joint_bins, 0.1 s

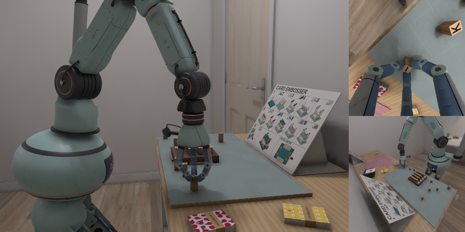R joints 39 29 116 11 29 -68, 324 -279 59, 0 0 -100, 94 34 0, 17, tips 0 -16 147, 15 9 147, -14 8 147. Torso joints 269. Base. Camera 189 -1007 364, 11 98 -18, 99 -12 -3

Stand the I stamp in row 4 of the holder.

128 128 128 128 128 128 2 128 128 127 127 127 127 130 127 126 128 128 128 128
